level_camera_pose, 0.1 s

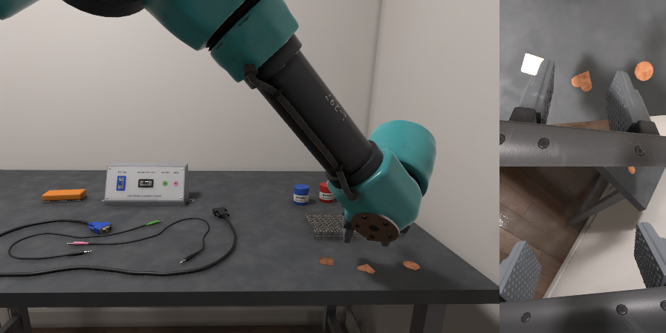R 219 90 120, -12 65 75, 63 -53 56, 94. L 208 237 480, 10 82 57, 99 0 -16, 53. Camera 310, 0 24 97, 100 -1 0
R555522280488565575563447556094 L552559370510582557599500484053

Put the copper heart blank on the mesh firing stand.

L552561370506588548600498491041
